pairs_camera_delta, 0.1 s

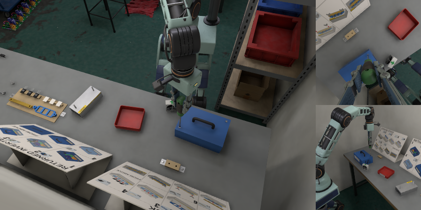R 80 -1 743, 7 54 84, -72 -56 41, 30. Base. Camera 875, -5 -53 -84

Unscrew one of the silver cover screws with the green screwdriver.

position x=-1 y=+1 z=+0 rotation rx=+0.2 ry=+0.2 rz=+1.3 grip=-30 | base forward=+0 left=+0 turn_left=+0.0
